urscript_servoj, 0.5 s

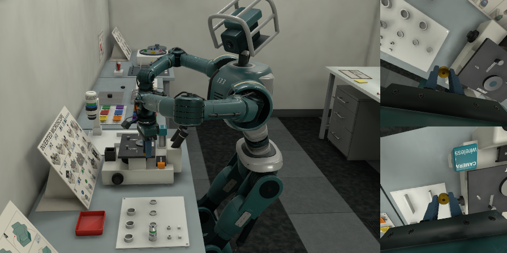R joints 97 48 -100 113 92 -83 -119, 423 -185 183, 2 0 -100, -6 100 0, 24. L joints 107 44 -110 114 99 -77 85, 408 164 192, 0 -1 -100, 30 -95 1, 24. Torso joints 381. Base. Camera 367 1456 847, -8 -92 -39, -100 8 3
servoj([1.7004, 0.8359, -1.7443, 1.9639, 1.6090, -1.4566, -2.0827]) # right
rq_move(199) # right
servoj([1.8743, 0.7632, -1.9223, 1.9950, 1.7220, -1.3507, 1.4807]) # left
rq_move(199) # left
set_torso([0.381])
set_base([0.000, 0.000, 0.0000])

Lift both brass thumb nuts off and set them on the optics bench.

servoj([1.5583, 0.9715, -1.8443, 2.0332, 1.4221, -1.3147, -1.2713]) # right
rq_move(219) # right
servoj([1.7855, 0.9182, -2.0207, 2.1272, 1.5465, -1.2639, 0.6158]) # left
rq_move(220) # left
set_torso([0.379])
set_base([0.000, 0.000, -0.0001])
